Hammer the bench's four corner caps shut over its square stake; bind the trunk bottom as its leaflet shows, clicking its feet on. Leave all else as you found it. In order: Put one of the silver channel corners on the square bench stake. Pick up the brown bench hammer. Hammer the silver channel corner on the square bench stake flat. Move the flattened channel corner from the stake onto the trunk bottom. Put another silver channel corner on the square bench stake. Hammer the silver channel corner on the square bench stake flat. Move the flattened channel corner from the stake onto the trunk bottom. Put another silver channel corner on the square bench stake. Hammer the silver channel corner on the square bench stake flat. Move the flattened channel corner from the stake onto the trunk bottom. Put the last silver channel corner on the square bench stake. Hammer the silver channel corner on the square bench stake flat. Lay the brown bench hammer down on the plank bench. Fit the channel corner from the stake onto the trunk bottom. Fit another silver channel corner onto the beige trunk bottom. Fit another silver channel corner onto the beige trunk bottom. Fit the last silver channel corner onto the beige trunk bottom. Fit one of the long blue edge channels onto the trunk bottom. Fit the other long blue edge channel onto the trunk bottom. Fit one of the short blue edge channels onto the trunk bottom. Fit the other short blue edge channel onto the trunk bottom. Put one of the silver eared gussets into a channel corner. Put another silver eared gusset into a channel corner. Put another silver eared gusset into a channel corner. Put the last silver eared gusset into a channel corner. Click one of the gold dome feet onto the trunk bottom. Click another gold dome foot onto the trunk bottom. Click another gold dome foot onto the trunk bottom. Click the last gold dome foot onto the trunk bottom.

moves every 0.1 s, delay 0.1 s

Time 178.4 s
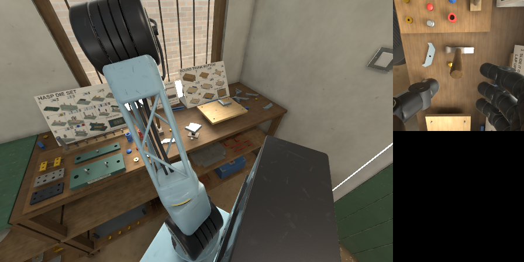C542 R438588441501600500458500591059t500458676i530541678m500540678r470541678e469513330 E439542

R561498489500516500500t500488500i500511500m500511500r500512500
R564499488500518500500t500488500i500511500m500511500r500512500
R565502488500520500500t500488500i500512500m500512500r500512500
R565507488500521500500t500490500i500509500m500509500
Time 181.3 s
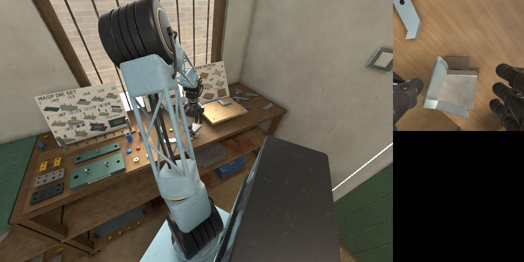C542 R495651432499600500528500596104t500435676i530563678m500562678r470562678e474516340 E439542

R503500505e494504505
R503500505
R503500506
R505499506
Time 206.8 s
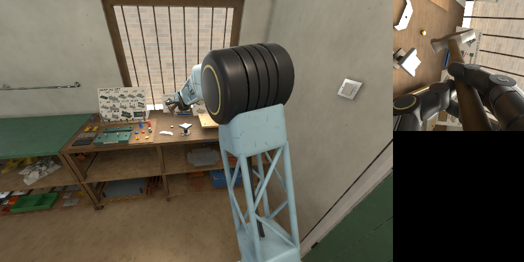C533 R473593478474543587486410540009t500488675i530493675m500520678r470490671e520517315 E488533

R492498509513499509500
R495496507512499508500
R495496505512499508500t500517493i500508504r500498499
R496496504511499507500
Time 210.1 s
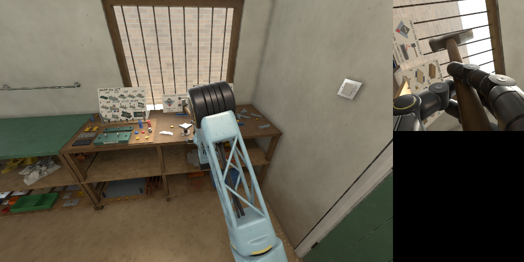C533 R500618461481461590533411468009t500487675i530492674m500519678r470489671e511541350 E488533

R512435478524497512500
R512439480523497511500m500473486
R510447483520498510500
R507461488515499508500
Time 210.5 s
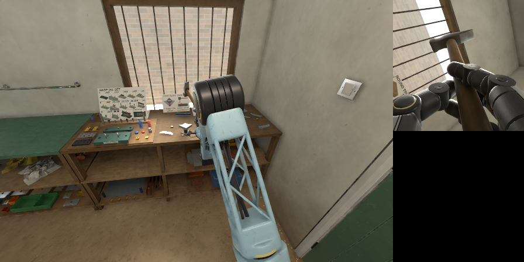C533 R506591452485434574547430447009t500487675i530493674m500519678r470489671e516536345 E488533

R504475493511499506500m500475488r500500499
R499505504502499502500
R495539518492499499500i500510505m500473487r500500501
R490587534478499495500
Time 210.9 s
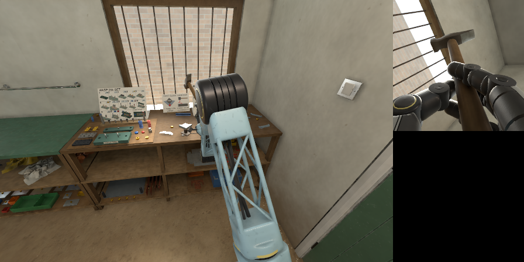C533 R506589452486431571549433444009t500487675i530493675m500519678r470489670e516535345 E488533

R487626543466499492500e484538536
R490655537458500490500e483542537
R493651523459500490500m500475488r500499499e486541532
R495557521484500497500e495517514
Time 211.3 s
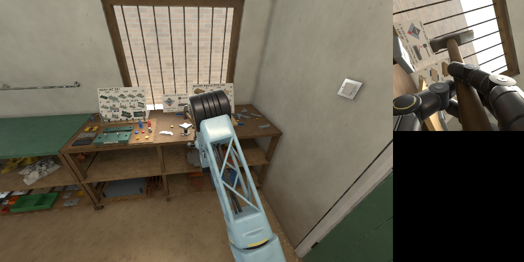C533 R501650468479481596537408490008t500488675i530493675m500519678r470489672e509555362 E488533

R493441525515500505500t500522487i500496496m500482494r500501500e503489493
R500373498532500509500e510464474
R512363458537500510500i500501500m500484495r500502501e513455464
R519378438536501510500i500503502r500499500e514458464
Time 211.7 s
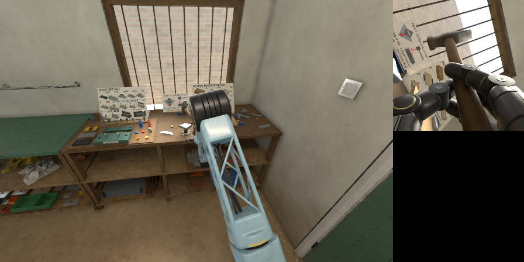C533 R502615466482452586544418464007t500487675i530489671m500517678r470491672e512545354 E488533

R517395443533501510500e512466467
R511429463524500507500
R505465483514500504500i500504503r500499499
hold
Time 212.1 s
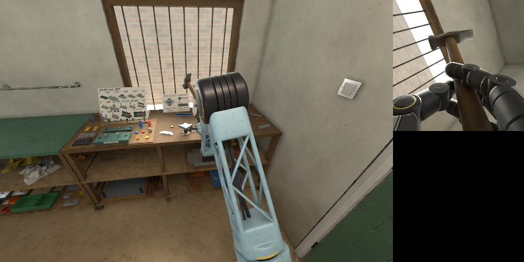C533 R507584449487428568550436442007t500488675i530490672m500518678r470490672e517534344 E488533

hold
R499516508499503499500
R498542519493504495500
R492589535479503492500
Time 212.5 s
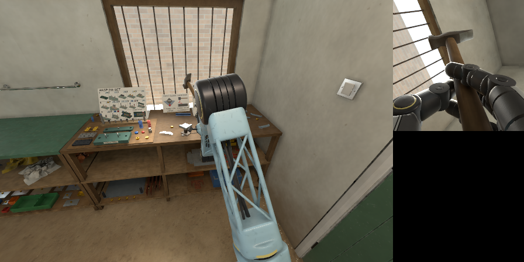C533 R507592453486431571546431443007t500488675i530490672m500518679r470490671e515538348 E488533

R489625542467501491500
R490652536459500490500t500522488i500504503m500483493r500498499e484542537
R494653523459500490500e485542533
R495562520483500496500e493518514
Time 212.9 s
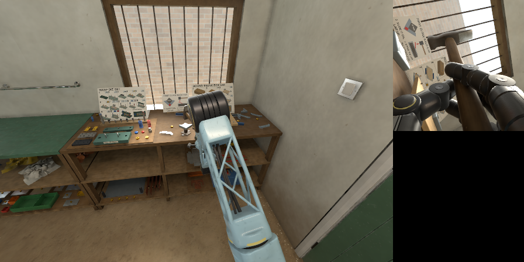C533 R503642467480472594534408479006t500488675i530490672m500517678r470490671e510551359 E488533

R492447526513500505500i500499499m500482493r500501501e503490494
R500375501530500508500t500518490m500479492e510463473
R512361461535500510500i500503501m500482493r500500501e514453463
R520376439534501510500i500504502r500498499e515458464
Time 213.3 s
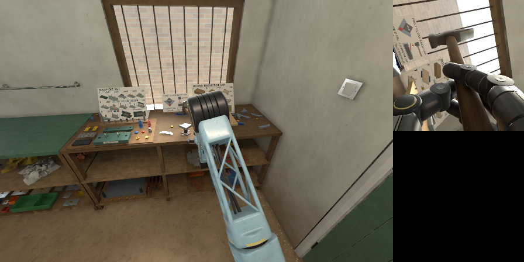C533 R502622470481457588537413466004t500490674i530487670m500517678r470491672e510551359 E488534

R518395444532501509500e513466469
R511428464523500507500r500497498
R505465484513500504500
hold
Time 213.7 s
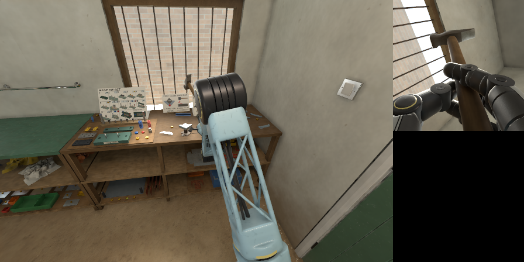C533 R508585450487429569544434440004t500491673i530488670m500518679r470490671e516534344 E488533

R500501500
R500499499
R498511505499500501500
R496530514494500499500
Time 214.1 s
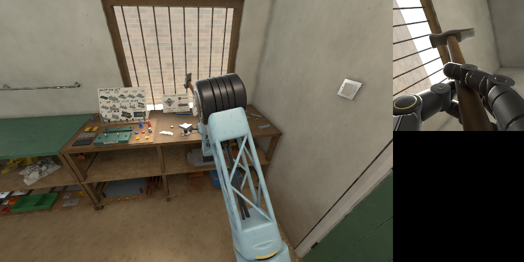C533 R508587451487429569544433440004t500491673i530488670m500518679r470489671e515536346 E488533

R492571528482500496500
R489614540469500493500
R489649539459500490500e484542536
R492662526456500489500i500504503m500481492r500498499e483544534
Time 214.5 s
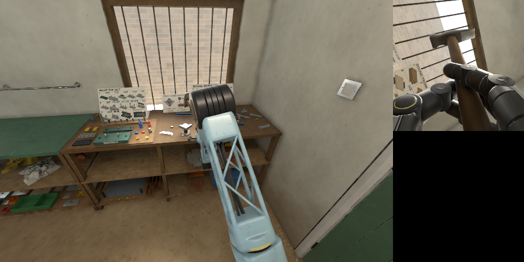C533 R504621464482455588537414464004t500491674i530488670m500517679r470489671e512544354 E488533

R494589520475500495500
R492471526507500504500
R497387508528499509500t500515492m500479492r500502502
R510364469535500510500t500517491i500507504m500483493r500500501
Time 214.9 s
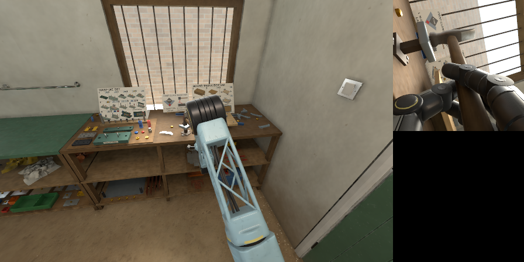C533 R501633473481467592534409475002t500491674i530485669m500516678r470489671e510552359 E488533

R518371441537501510500i500509505m500483493e513456463
R518387441534501509500r500498498e510465466
R512416457527500508500
R507455477517500505500
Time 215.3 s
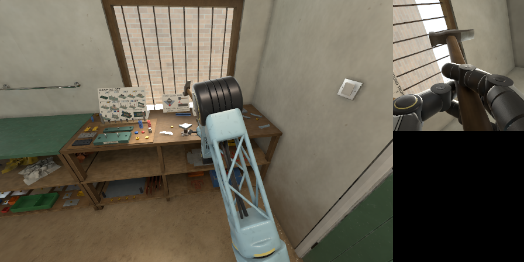C533 R508587452487431571543431441002t500491673i530486670m500516679r470489671e515535344 E488533

hold
R500500501
hold
R499506504501502500500
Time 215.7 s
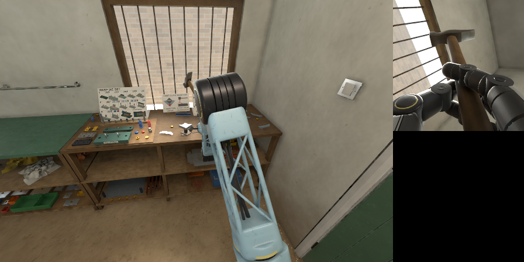C533 R509584450488427568543435438002t500492674i530486670m500516679r470489670e516535344 E488533

R495525513498505496500
R491558525490505492500i500508505m500481492r500498500
R488603538475502490500
R488640541463500490500
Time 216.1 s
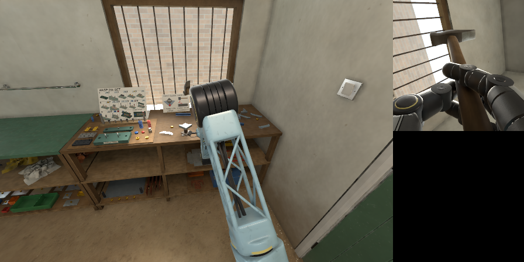C533 R505608460484442580532421448002t500492674i530487671m500517679r470489671e511545354 E488533

R492659530457500490500e483545535
R495625520466500492500
R494515523495500500500i500509505r500497498
R494412520522500507500t500518490i500503501m500482493r500502501
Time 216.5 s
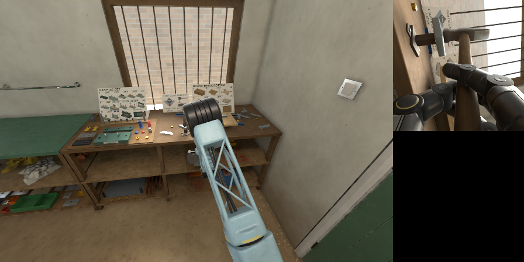C533 R502652471480477595523404482000t500494673i530486670m500518679r470487670e506559364 E488533

R505361485534501510500
R517361450537501511500t500520489i500509505m500487495r500499500
R520382440534501511500r500497498e513459464
R516410453528501509500
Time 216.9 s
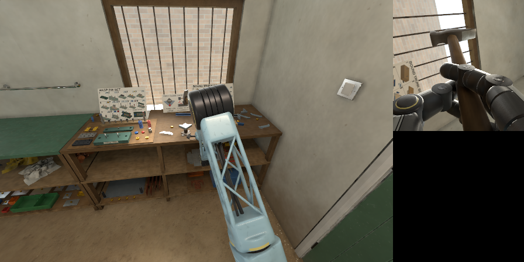C533 R507599458486437577533424444000t500493673i530484669m500516679r470490672e512541350 E488533

R508449474518501506500
R503479491509500503500
hold
hold
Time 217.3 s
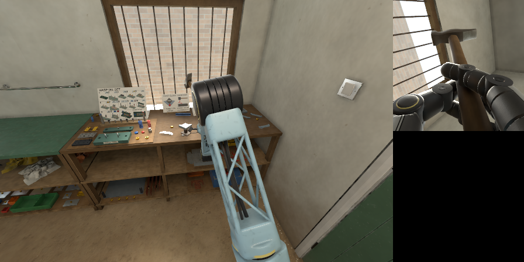C533 R509586451489427568535433434000t500493673i530485669m500516679r470489671e514536345 E488533

R497515505498499500500
R493540514491499498500
R489586530477499495500
R487624541465499493500i500509505m500485494
